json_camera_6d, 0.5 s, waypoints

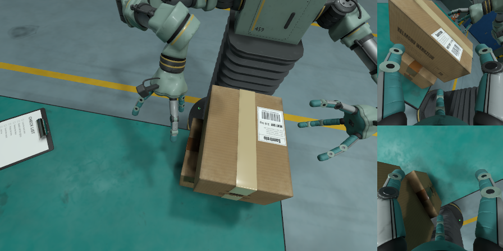R -71 -21 528, -21 77 60, -39 -63 67, 142, tips 0 -82 147, 71 41 147, -71 41 146. L 347 8 515, -95 17 26, -29 -78 -55, 142, tips 0 82 147, 71 -41 147, -71 -41 147. Camera 1523, 9 -50 -86
{"right": {"position": [-0.071, -0.021, 0.528], "rotation": [-0.896, 0.099, -0.433, -0.393, -0.630, 0.670], "gripper": 0.142, "thumb": [0.000, -0.082, 0.147], "index": [0.071, 0.041, 0.147], "middle": [-0.071, 0.041, 0.146]}, "left": {"position": [0.347, 0.008, 0.515], "rotation": [-0.107, 0.597, -0.795, -0.292, -0.783, -0.549], "gripper": 0.142, "thumb": [0.000, 0.082, 0.147], "index": [0.071, -0.041, 0.147], "middle": [-0.071, -0.041, 0.147]}}

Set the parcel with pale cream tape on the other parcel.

{"done": true}
